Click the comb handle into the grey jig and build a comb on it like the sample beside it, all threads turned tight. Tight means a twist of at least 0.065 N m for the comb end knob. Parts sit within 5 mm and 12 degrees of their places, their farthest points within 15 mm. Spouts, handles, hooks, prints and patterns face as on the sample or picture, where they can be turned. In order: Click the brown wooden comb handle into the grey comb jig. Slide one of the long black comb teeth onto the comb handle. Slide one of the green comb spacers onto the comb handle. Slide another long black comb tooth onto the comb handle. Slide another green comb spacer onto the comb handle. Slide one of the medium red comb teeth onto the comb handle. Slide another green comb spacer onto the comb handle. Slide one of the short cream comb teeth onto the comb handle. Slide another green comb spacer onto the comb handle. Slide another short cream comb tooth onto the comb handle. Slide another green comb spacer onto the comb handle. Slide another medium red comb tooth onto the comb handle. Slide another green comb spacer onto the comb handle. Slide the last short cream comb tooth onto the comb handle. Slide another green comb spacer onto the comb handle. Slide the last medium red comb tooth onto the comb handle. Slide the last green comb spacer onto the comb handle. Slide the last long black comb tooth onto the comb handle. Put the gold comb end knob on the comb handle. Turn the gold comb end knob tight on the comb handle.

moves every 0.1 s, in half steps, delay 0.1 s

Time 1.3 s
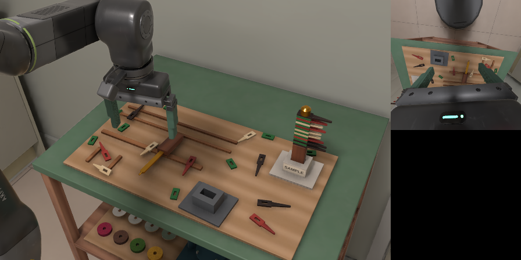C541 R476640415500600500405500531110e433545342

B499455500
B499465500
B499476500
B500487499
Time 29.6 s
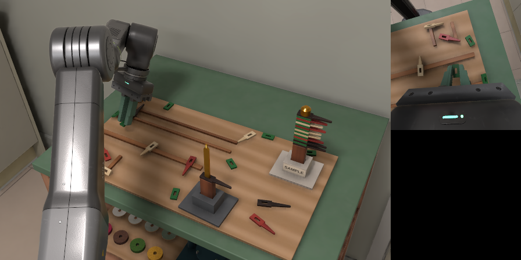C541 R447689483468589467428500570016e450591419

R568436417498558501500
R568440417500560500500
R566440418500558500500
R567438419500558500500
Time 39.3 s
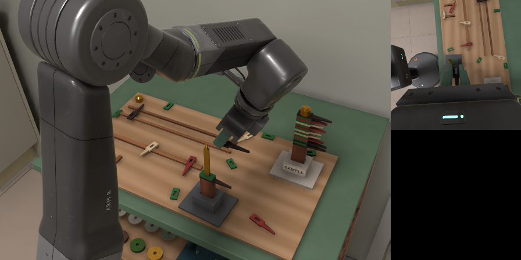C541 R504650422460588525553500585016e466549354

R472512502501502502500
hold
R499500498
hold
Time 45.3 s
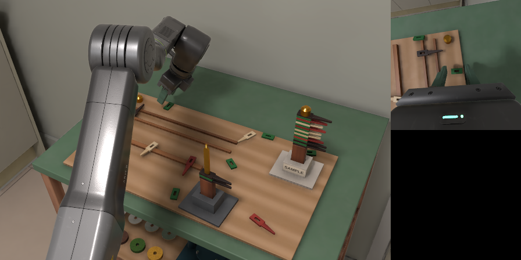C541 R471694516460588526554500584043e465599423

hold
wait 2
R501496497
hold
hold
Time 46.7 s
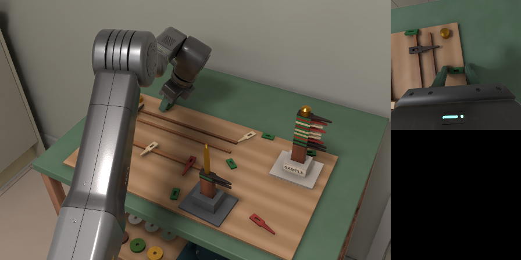C541 R471701516461588526555500583043e465603425

R501498497500500500460
R501498497500500500460
R501498497500500500460
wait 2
R500498500500500500467
hold
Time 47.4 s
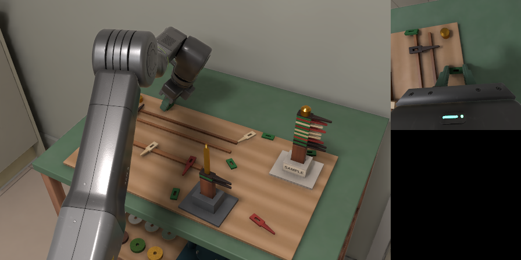C541 R471701516461588526555500583032e465603425

R499498498
hold
hold
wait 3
R503470483500498500500
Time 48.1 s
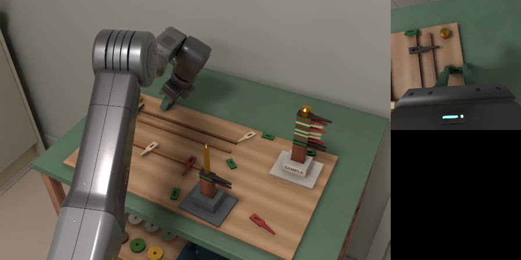C541 R471701516461588526555500583032e465603425

R509440465500494500500
R519424435502478499500
R524428406500460500500
R529432388498446501500
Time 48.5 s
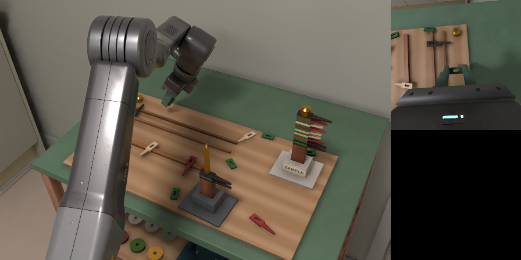C541 R475687503457588520541499591032e468589416

R531436383498438501500
R533440382498434501500
R530440381498434501500
R532440380499434498500
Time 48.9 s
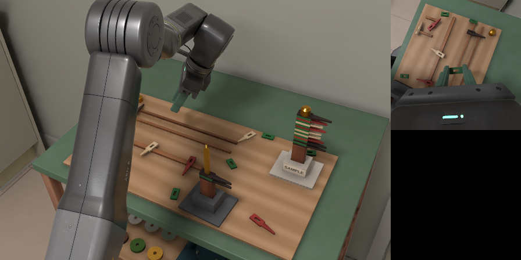C541 R482672474453588495488499599032e471578405

R534438381499434498500
R536440381498434501500
R536440381498434501500
R537440382497434499500
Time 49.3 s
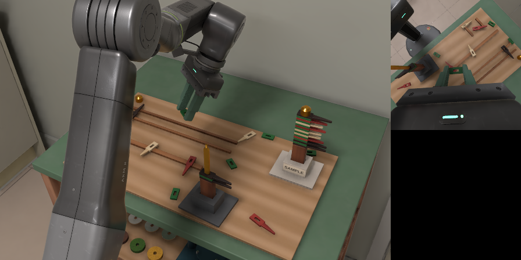C541 R489661452459588476448499585032e470568393

R536440385497436499500
R535448388497446499500
R534462395497458499500
R526488416497476499500
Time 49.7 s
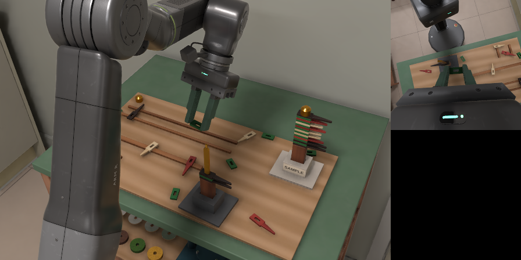C541 R497650428472588462419500558032e467558379

R518510442500490500500
R508512470500496500500
hold
hold
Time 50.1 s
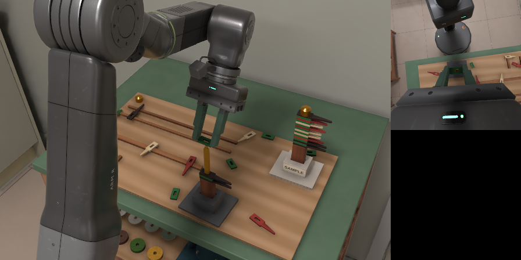C541 R499651420474588461416500554032e467557376

hold
hold
R501500497
R501502497
R499504498
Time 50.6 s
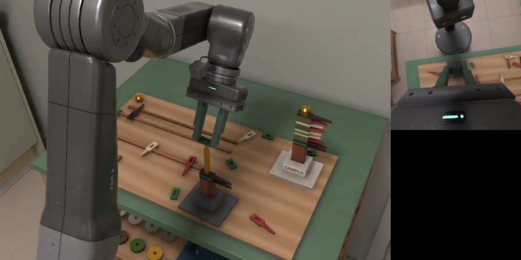C541 R500652420474588461416500554032e467557376

R499506498
R499508498
R499508498
R499508498
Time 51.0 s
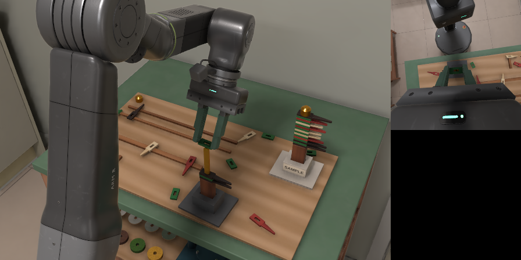C541 R500654420474588460416500554032e468557377

R498508496
R498508496
R499506498
R498506501
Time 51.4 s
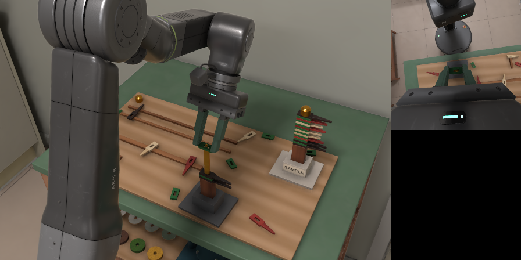C541 R500656420474588460416500554032e468558377

R497508499
R499506498
R499502498
hold
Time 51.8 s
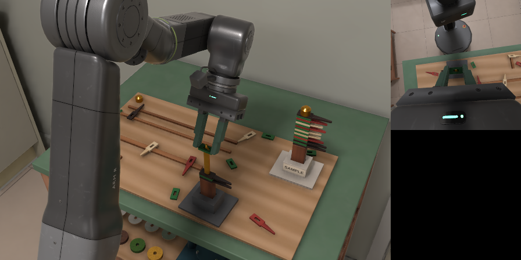C541 R500657420474588461416500554032e468558378

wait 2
R499524498
R499550498
R499562498
R499562498
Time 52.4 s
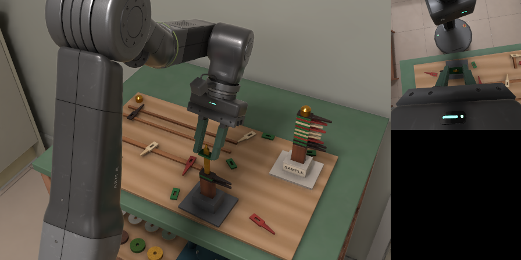C541 R500664420474588460416500554032e470561382

R498552496
R499534498500500500510
R499514498502500499509
R499504498
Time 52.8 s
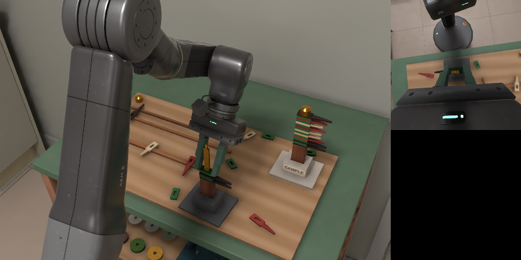C541 R500674420474588460416500554032e472563386

R499500498500500500500
hold
R499498498
hold
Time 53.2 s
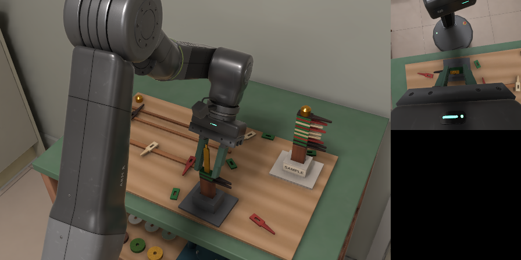C541 R500675420474588460416500554041e472563386

hold
hold
hold
R507480510
R517460528
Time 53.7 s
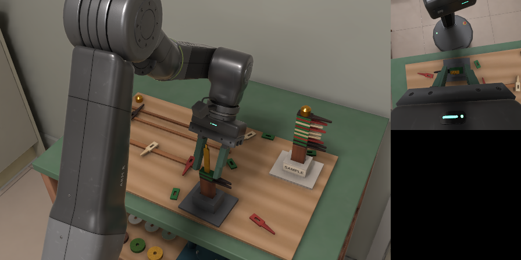C541 R500673421474588460416500554041e472563386

R531454554500498500500
R535464572500496500500
R507502578500492500500
R470540575500488500486
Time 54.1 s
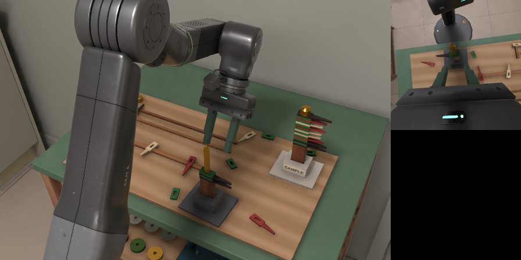C541 R505667435475588459414500551041e474569393

R450560569502486499500
R445566562502486499500
R448570556500488500500
R456572548500490500500
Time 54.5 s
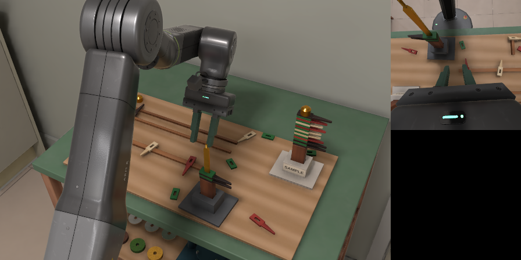C541 R494682450480588457409500542027e469579407

R470562531502494499500
R483548516
R494526505
hold
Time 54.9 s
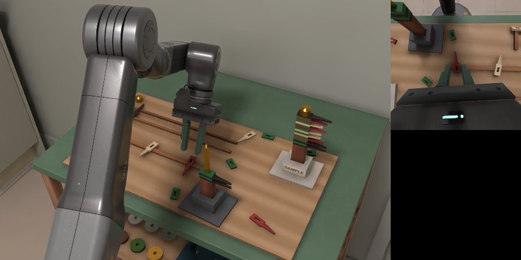C541 R490693455482588457408500540027e468586413

hold
R501514497
R501528497
R502530499
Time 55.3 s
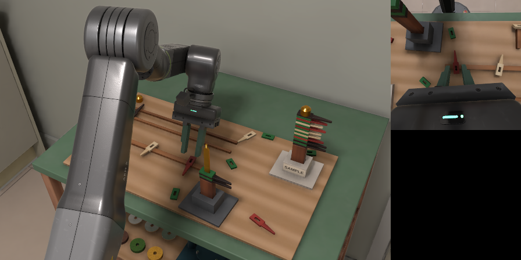C541 R490696455481588457408500540027e468587414

R500524500
R499512498
hold
hold
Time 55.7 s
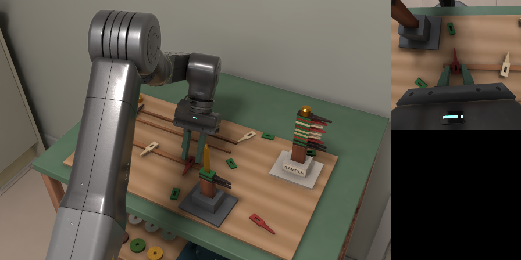C541 R490699455481588457408500540027e468589416

R499500498500500500473
hold
hold
hold
hold
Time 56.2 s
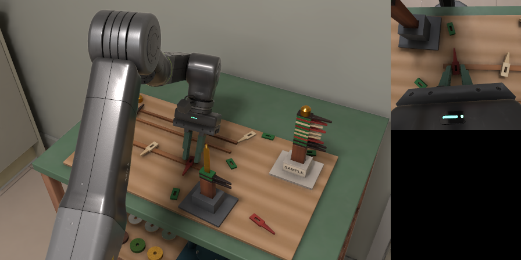C541 R490699455481588457408500540016e468589416

hold
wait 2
R502470495500498500500
R503440488500492500500
R507420473500470500500
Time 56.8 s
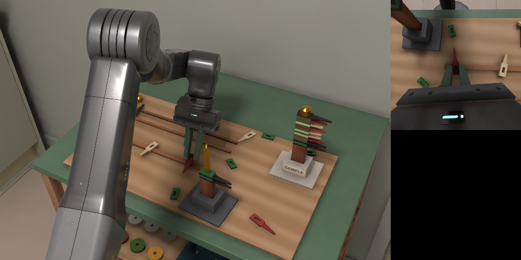C541 R490693454483588456407500537016e468585413

R512414458500446500500
R515412450500432500500
R516416449498428501500
R515420451498426501500
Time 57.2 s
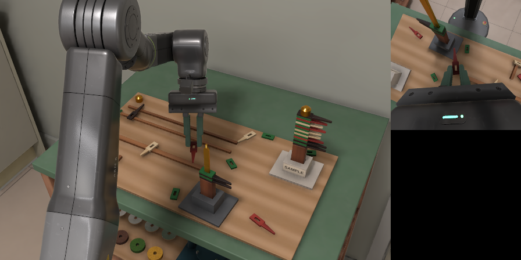C541 R494674444504588453400500491016e461571400

R516422453499424498500
R516420453499424498500
R516422453500426500500
R516428447500430500500
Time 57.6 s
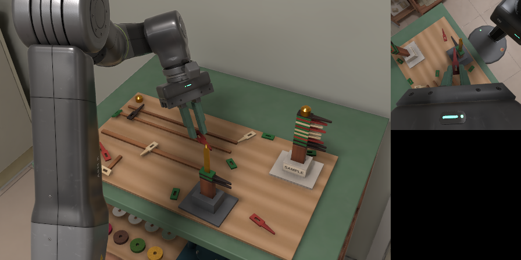C541 R497657434529588463422500438016e454558381

R515442441500438500500
R511474442500460500500
R509504452499484498500
R506512473
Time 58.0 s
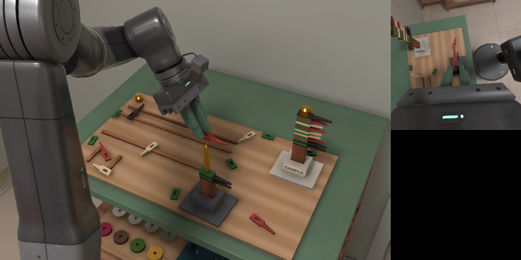C541 R500651422540588474446500416016e452550364

hold
hold
R499500498
hold
R499502498
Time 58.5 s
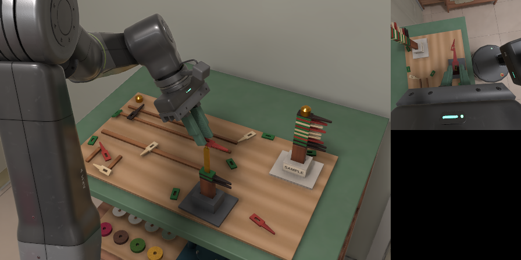C541 R500651421540588474445500416016e452550363

R500504500
R500506500
R501506497
R501508497
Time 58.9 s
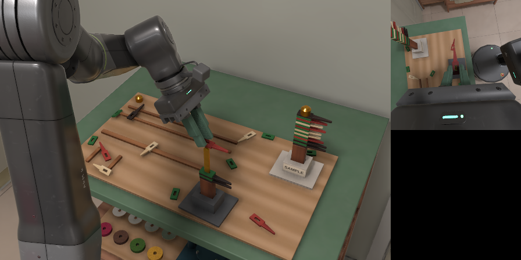C541 R500653421540588474445500416016e452550364

R499508498
R499508498
R499508498
R499508498
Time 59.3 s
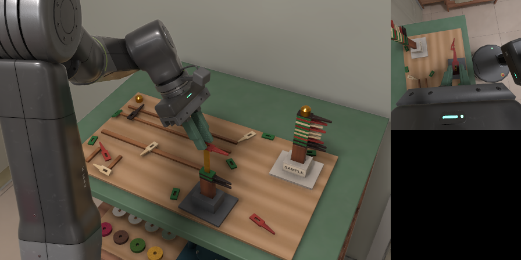C541 R500655421540588474445500416016e452551365

R500508500
R500508500
R499508498
hold
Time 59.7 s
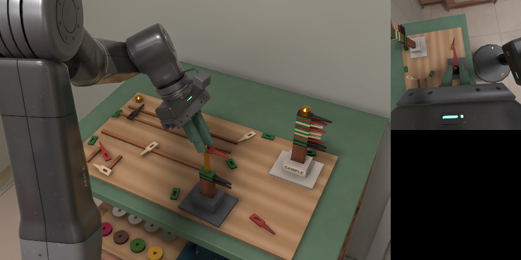C541 R500657421540588474445500416016e453551367

hold
hold
R499522498
R499546498
R500558500
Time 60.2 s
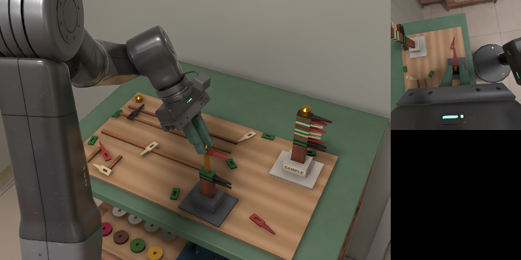C541 R500661421540588474445500416016e453552370

R499558498
R501546497
R501530497501498502510
R499516498501500502509
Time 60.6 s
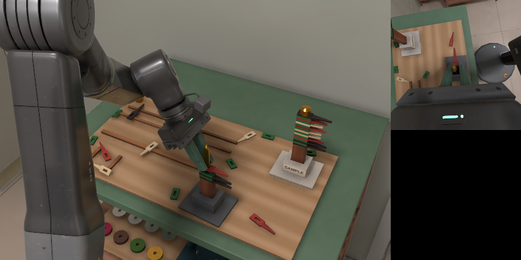C541 R500672421540588474445500416016e454555377

R499504498500500500500
hold
hold
hold
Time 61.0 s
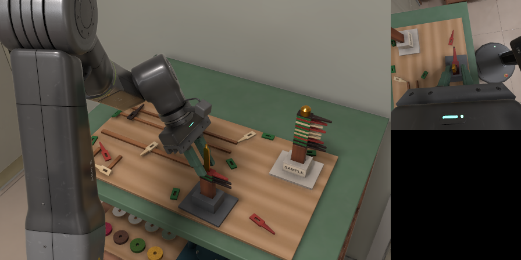C541 R500673421540588474446500416025e454556377

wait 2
R487472506
R472442517
R453426532
R436430548500500500519
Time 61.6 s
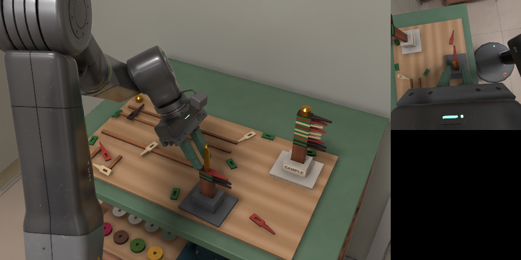C541 R496665424540588474446500416025e451553372

R429468571500498500500
R430512588
R432536597500498500500
R434540598
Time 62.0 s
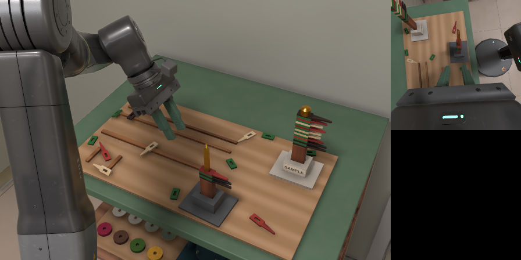C541 R481661441540588475447500415044e444559384

R433540596501498502500
R433540596501496502500
R435540595
R434540593500496500500
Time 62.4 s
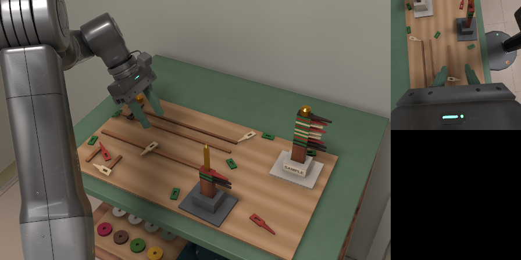C541 R466670463540588475448499414044e437572401

R435540595
R435540595503498501500
R435540595503496501500
R435540595
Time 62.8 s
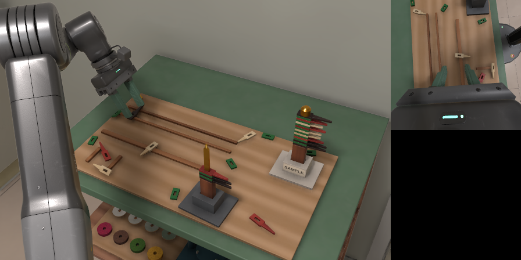C541 R451679485541588476450499413044e428591417

R438544591
R444548585503498501500
R459550560
R480546533
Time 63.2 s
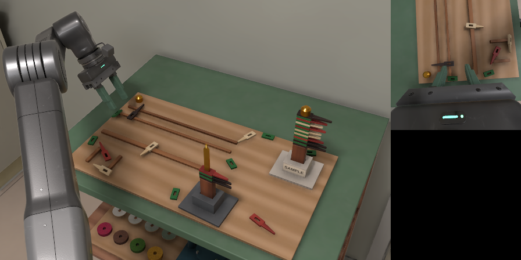C541 R437689504541588477452500412044e421617429

R495528513
R499508503
hold
R501498497500500500500
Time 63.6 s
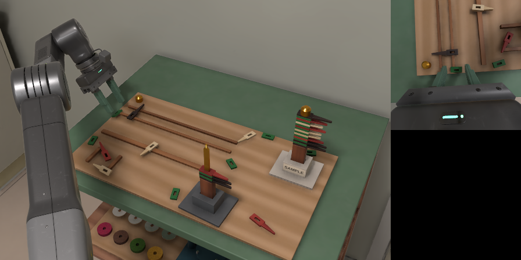C541 R435695507541588477452500412044e420623431

hold
hold
R501496497
hold
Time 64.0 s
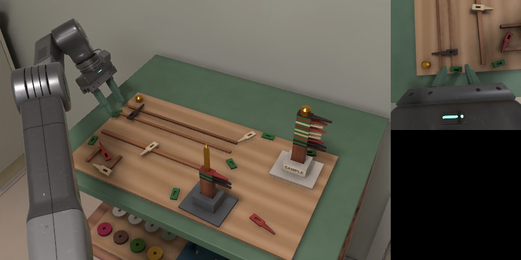C541 R435695507541588477452500412044e420623431

R501496497
hold
R503496497
hold
hold
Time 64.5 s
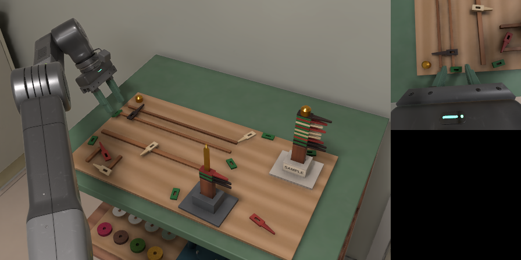C541 R436694507541588477452500412044e420623431

hold
R501516497500494500500
R503532497500488500500
R503532497
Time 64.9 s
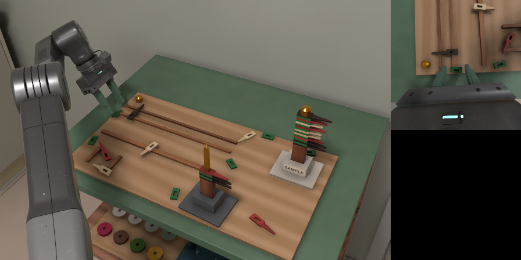C541 R436698507542588479456500410044e420623431

R501522497
R501512497
R501502497
hold
